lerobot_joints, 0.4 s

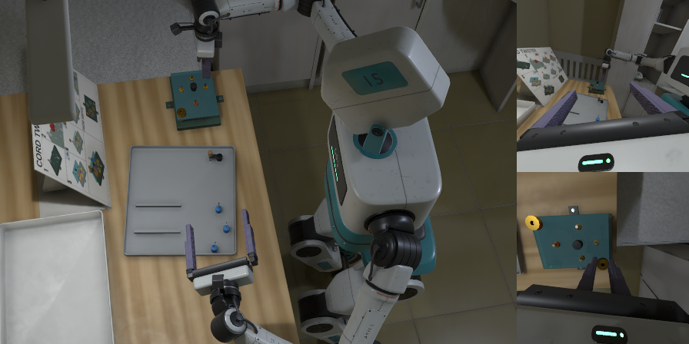R joints 64 77 -61 92 -95 94 19, 427 -493 63, 0 0 -100, -10 -99 0, 27. L joints 31 45 -14 105 -53 72 -37, 438 108 259, 2 -99 -10, -94 -6 33, 128. Torso joints 308. Base. Camera 491 847 1814, -9 -49 -87, -99 10 5
{"right_j1.pos": 64.2, "right_j2.pos": 77.5, "right_j3.pos": -61.1, "right_j4.pos": 91.9, "right_j5.pos": -95.5, "right_j6.pos": 93.6, "right_j7.pos": 18.7, "right_grip.pos": 21, "left_j1.pos": 30.5, "left_j2.pos": 44.8, "left_j3.pos": -14.2, "left_j4.pos": 104.8, "left_j5.pos": -53.2, "left_j6.pos": 71.7, "left_j7.pos": -36.9, "left_grip.pos": 100, "t1.pos": 307.9, "forward.pos": 0.0, "left.pos": 0.0, "turn_left.pos": 0.0}

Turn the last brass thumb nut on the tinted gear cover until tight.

{"right_j1.pos": 64.0, "right_j2.pos": 77.3, "right_j3.pos": -60.7, "right_j4.pos": 91.7, "right_j5.pos": -95.6, "right_j6.pos": 94.0, "right_j7.pos": 70.3, "right_grip.pos": 17, "left_j1.pos": 30.6, "left_j2.pos": 44.8, "left_j3.pos": -14.2, "left_j4.pos": 104.9, "left_j5.pos": -53.2, "left_j6.pos": 71.7, "left_j7.pos": -36.9, "left_grip.pos": 100, "t1.pos": 307.7, "forward.pos": -0.1, "left.pos": 0.0, "turn_left.pos": 0.0}
